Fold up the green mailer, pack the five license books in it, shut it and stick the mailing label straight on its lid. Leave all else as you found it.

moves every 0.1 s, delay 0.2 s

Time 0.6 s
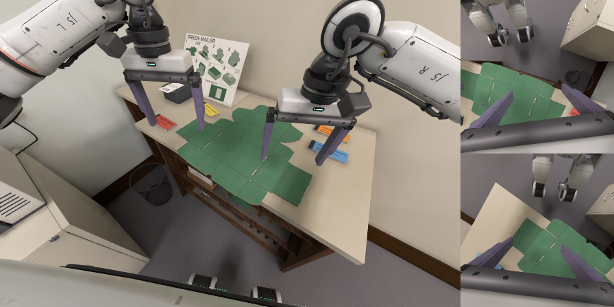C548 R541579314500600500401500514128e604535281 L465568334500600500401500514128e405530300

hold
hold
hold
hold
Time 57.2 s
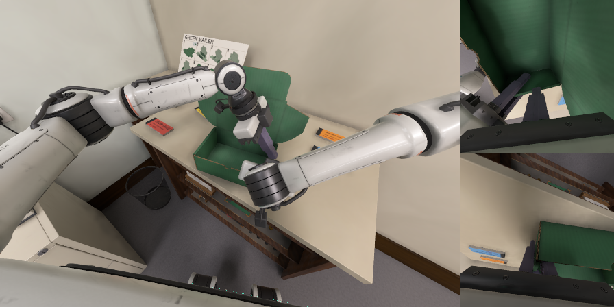C548 R534608325525574562407500538013e584526289 L536592328552585493536485592000e430545309

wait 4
R501502503
hold
hold
hold
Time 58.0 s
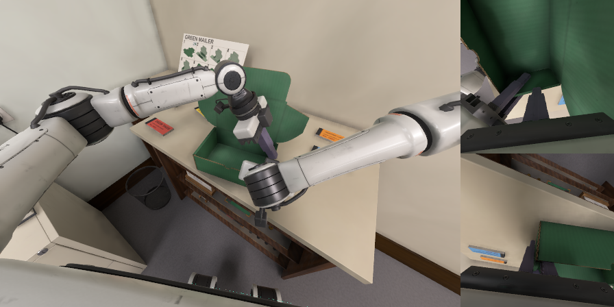C548 R534609325526574562407500538013e584526289 L536592328552585493536485592000e430545309

R500501502499500501487 L496497502
L492475502501500505500e503476502
R500500500500500500500 L479465499503498506500
L459474496504495508500
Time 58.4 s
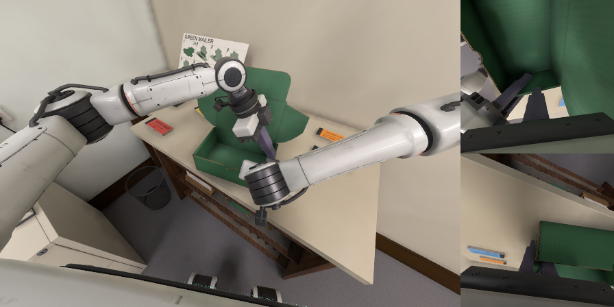C548 R534609325525575562407500538013e585526288 L534588327548587493537487592000e430541309

L447489498503494509500
L443496499503494511500
L442498497503493511500
R502499502 L442498496503493511500e466489486
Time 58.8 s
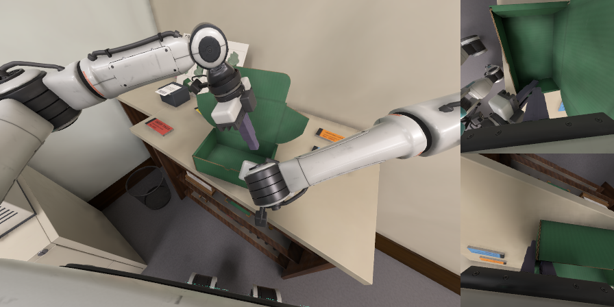C548 R534609324525575562407500538009e585526288 L513581326537593502530486594000e417534306

R510494507500505500500 L441499497504493511500e468487484
R518489512500511500500 L441499497503493511500
R522490515501513500500 L441498497503494511500
R524495517501513500500 L441498497503494512500
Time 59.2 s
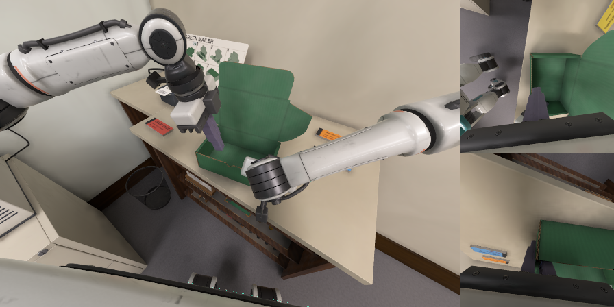C548 R538607327530575559411500545009e586525288 L488580325521597510521485596000e402530298

R524499518501514500500 L441498496503493512500
R523500518501514500500 L445498496503493511500
R521500518501514500500 L465499498e484495485
R521502518501513501500 L488500499500499503500e495496495
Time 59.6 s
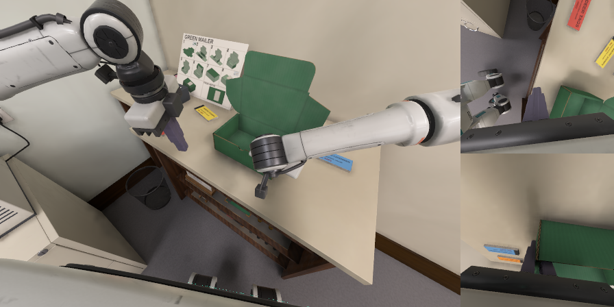C548 R549606335542574552422500563009e588525287 L463579323505598517514483597000e390529289

R520508518501513501500
R519512517501512500500 L500500500
R510508510
R503502503500501500519
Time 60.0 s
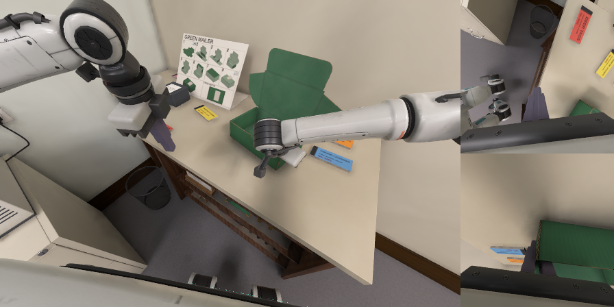C548 R558609343552574542437500577009e586529288 L460579323502599517514483598000e389528288

hold
R500500500
hold
hold
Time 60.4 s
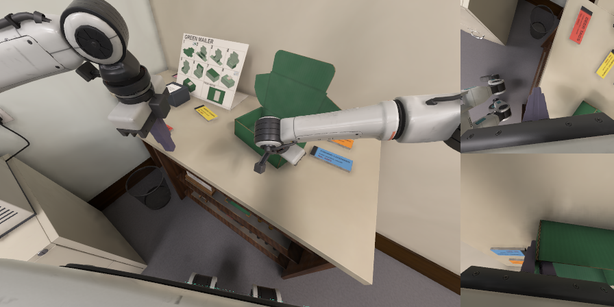C548 R558609344552575542438500578013e587529288 L460579323502599517514483598000e389528288

hold
R500496500
R500475500
R500452499500501500503
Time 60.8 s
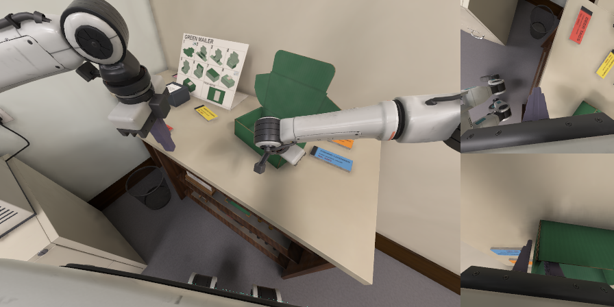C548 R558608344552574542437500578028e587529288 L460579323502599517514483598000e389528288

R502446496500504503500
R506454491500508508510
R512474484501514514500
R515492477501520519507
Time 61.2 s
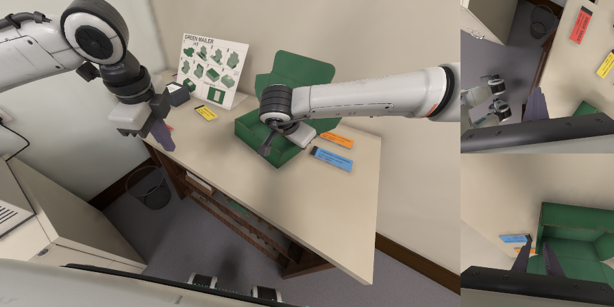C548 R559588342550577539442496582038e592518284 L460579323502599517514483598000e389528288

R516500475501522521500
R516501476501522522508
R516501476500522522500
R516501478500522522507
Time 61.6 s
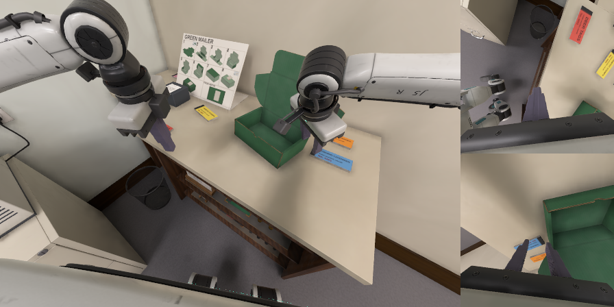C548 R566585332534590527474481595053e608519275 L460579323502599517514483598000e389528288

R517502483501522522500
R519503490501523522508
R524505502500522522500
R528507515500522522509
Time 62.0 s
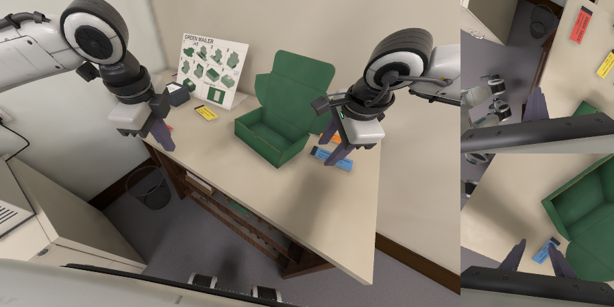C548 R574586324510597521515478596068e623525260 L460579323502599517514483598000e389528288

R532510526501522521500
R535511533501522521509e508513488
R537511537502522522500e505511492
R535510535502520520500
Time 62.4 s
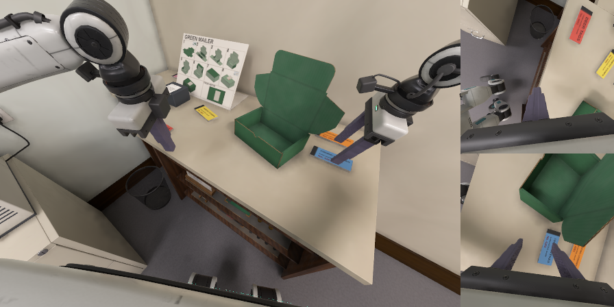C548 R587590334484596522552490585086e630532252 L460579323502599517514483598000e389528288

R522506522501513512500
hold
hold
hold
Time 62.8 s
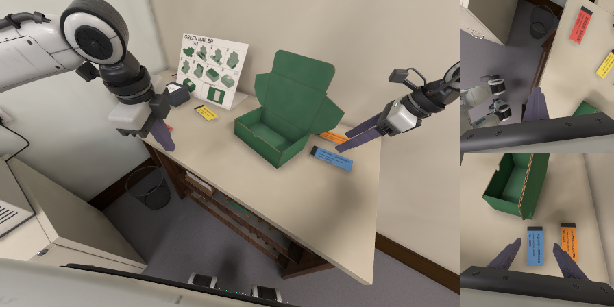C548 R597593344470591527569501572086e630535252 L460579323502599517514483598000e389528288

hold
hold
R499500499
R498499498 L500499499
hold
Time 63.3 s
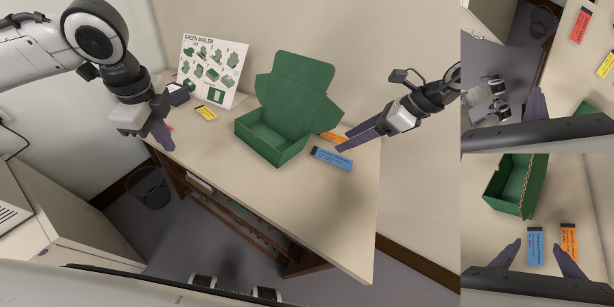C548 R597593344471591528569500572086e630535251 L460579323502599517514483598000e389528288

R500500500
hold
hold
R501525501500500500497
R502548501
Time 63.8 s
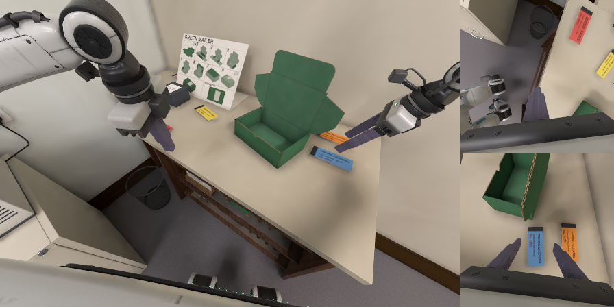C548 R597592344471591528569500572086e630535251 L460579323502599517514483598000e389528288

R503548501500500500507
R502533501
R500516500
R499505500501500500462
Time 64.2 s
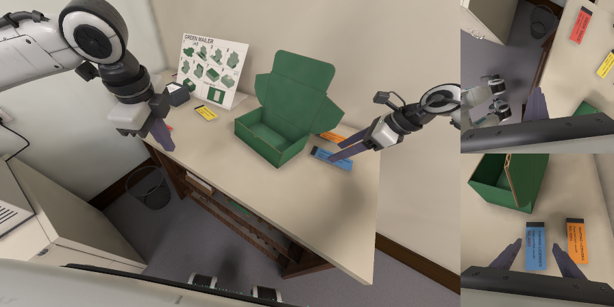C548 R598609344470591528569500572083e630541252 L460579323502599517514483598000e389528288

hold
hold
hold
hold
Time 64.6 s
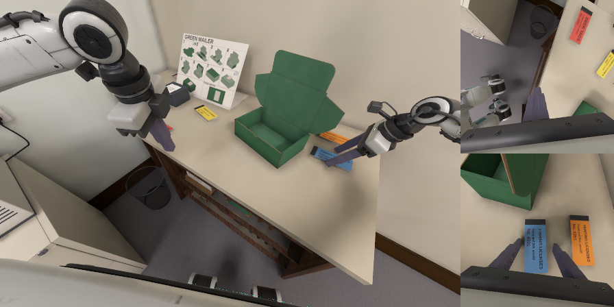C548 R597612344470591528569500572066e630542251 L460579323502599517514483598000e389528288

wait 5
R501499500
hold
hold
hold
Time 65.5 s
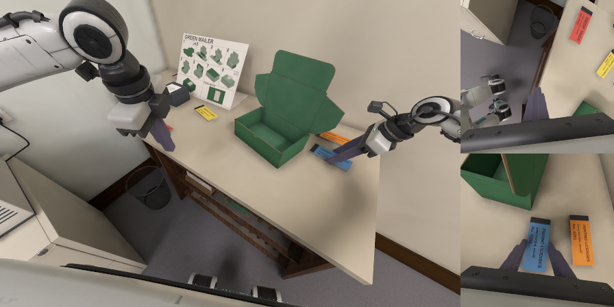C548 R598612344470591528569500572057e630542251 L460579323502599517514483598000e389528288

R496476496
R491454490500501500500
R480455477500504500500
R468471464499505500500
R463479459499505500500e509488475
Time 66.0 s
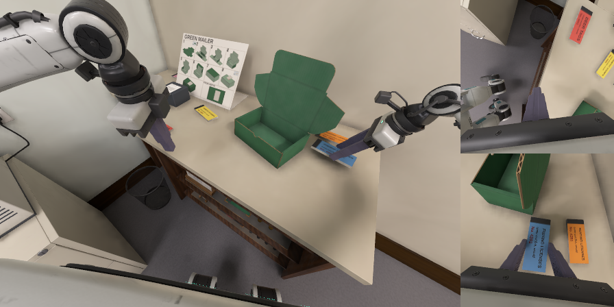C548 R595599341471591529570499571057e632537247 L460579323502599517514483598000e389528288

R460480461499506501500e506490482
R455482477499505501500e499492502
R451485498499504501500
R454491522
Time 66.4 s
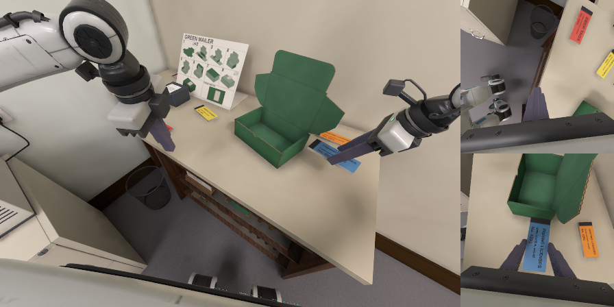C548 R578589324474591532577499564057e635533241 L460579323502599517514483598000e389528288

R460496541500501500500
R464498549
R466499551
R466499551
